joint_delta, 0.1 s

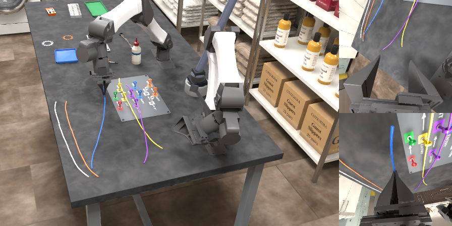R joints 43 45 53 70 75 -42, 399 34 70, -3 33 -94, -100 5 5, 2. L joints -77 -19 137 75 51 22, 199 367 113, 58 -31 -75, -81 -32 -49, 75. Camera 593 1332 940, -27 -76 -59, -95 30 6

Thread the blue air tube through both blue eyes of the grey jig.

R548464541485494560498
